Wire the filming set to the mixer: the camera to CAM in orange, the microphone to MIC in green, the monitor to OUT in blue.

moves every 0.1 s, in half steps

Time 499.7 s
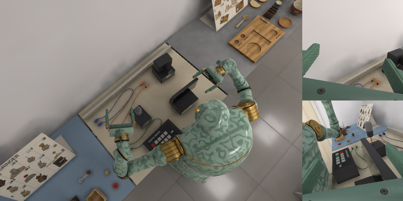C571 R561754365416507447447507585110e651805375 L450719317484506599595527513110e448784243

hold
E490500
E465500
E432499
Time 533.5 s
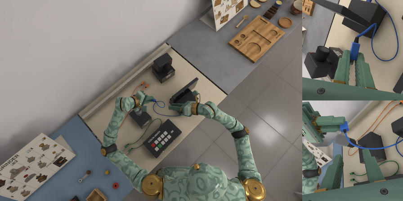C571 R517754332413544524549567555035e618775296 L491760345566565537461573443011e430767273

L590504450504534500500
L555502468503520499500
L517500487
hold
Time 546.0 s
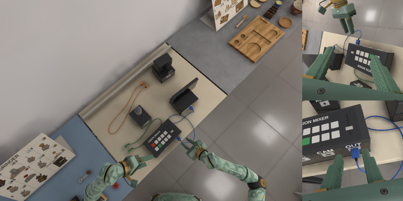C571 R540792287448565555573499569033e631778228 L487740257572564526451574454064e414759207

hold
hold
hold
B501499500
B502499500
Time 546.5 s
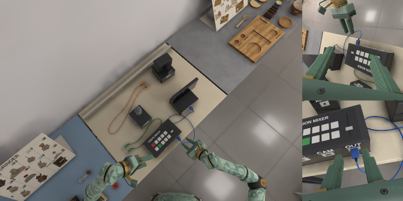C571 R540792287448565555572499569033e631778228 L487740257572564526451574454064e414759207

B503498500
B504497500
B506497500
B507496500
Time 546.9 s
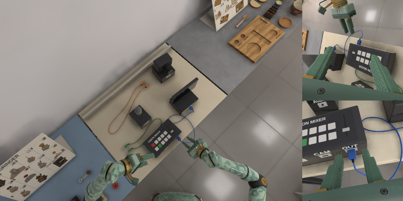C571 R541792289448565555572499569033e633778230 L489740258572564526451574454064e415759209

B508496500
B509495500
B510494500
B511494500
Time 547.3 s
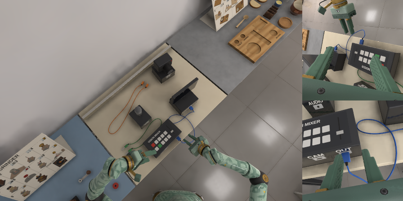C571 R544792293448565555572499569033e635778233 L491740263572564526451574454064e417759213

B512493500
B513492500
B514492500
B515491500
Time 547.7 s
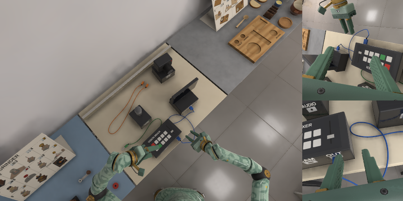C571 R547792299448565555572499569033e638778239 L495740269572564526451574454064e421759218

B516491500
B516490499
B517490499
B519489500
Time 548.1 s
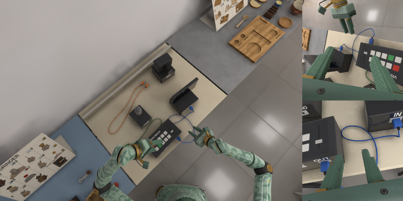C571 R552792306448565556573499569033e643778246 L500740276572564526451574454064e426759226

B519489500
B520489500
R499498497 B521488500
B521487500
